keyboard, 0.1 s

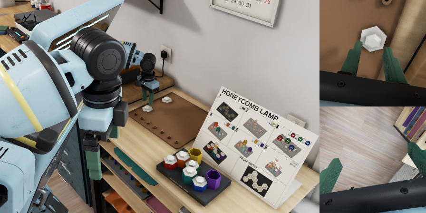R -90 427 476, 0 100 0, 15 0 99, 110. L -25 865 1350, 1 100 -1, -69 1 73, 35. Base. Camera 927, 2 55 83, 100 -4 0

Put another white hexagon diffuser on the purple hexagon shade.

-
